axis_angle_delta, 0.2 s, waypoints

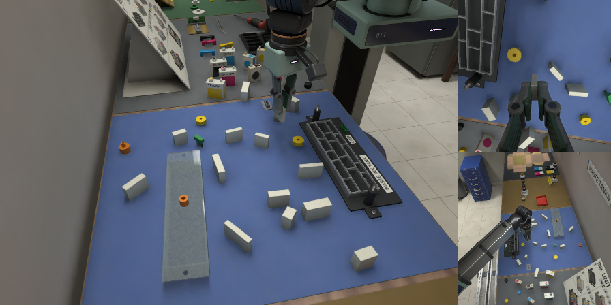R 548 -534 104, 0 0 -100, 29 -96 0, 7. Base. Camera 1093 -734 480, -74 11 -66, 17 98 -2

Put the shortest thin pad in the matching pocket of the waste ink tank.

position: 5.8 5.8 0.1; rotation: 0.00 0.00 -1.00 7.0; gripper: 0.5
base: -0.1 0.0 0.0
